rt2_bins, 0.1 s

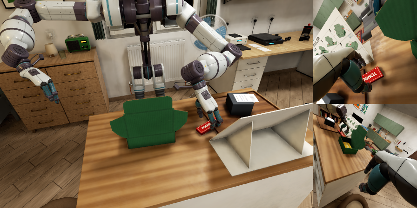R 520 -504 197, 10 13 -99, 71 69 16, 24, tips 21 27 153, 22 89 154, 8 55 93. L 670 234 68, -7 16 -98, -93 -36 1, 68, tips 21 -14 153, 29 -102 155, 6 -103 154. Base. Camera 1293 -69 640, -81 7 -57, 13 99 -5

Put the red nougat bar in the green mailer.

0 128 128 128 128 128 128 204 128 128 128 128 128 128 128 128 128 127 130 119 128 128 128 109 128 128 128 128 128 128 128 128 128 128 128 128
